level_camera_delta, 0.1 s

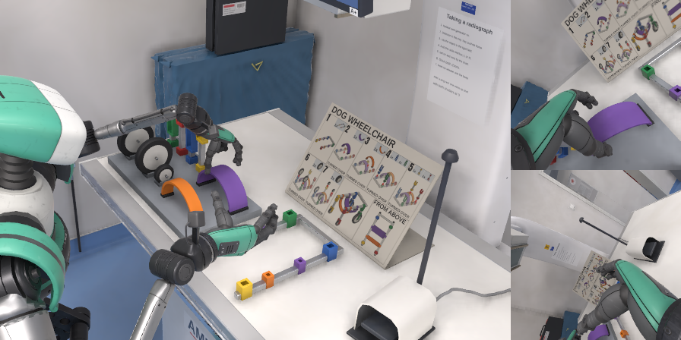R 16 721 1048, 9 -11 99, 98 21 -6, 96, tips 15 -12 123, 21 106 124, 4 106 125, -13 107 122, -28 104 102. L -42 935 1544, 0 100 0, -82 0 -58, 82, tips 15 2 125, 24 -95 126, 6 -96 125, -10 -40 66, -22 -39 60. Base. Camera 1066, 3 52 85, 100 -5 0

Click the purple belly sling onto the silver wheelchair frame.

L500513500500500500495t499500500i500501500m500501500r501500500l501500500 B500500500
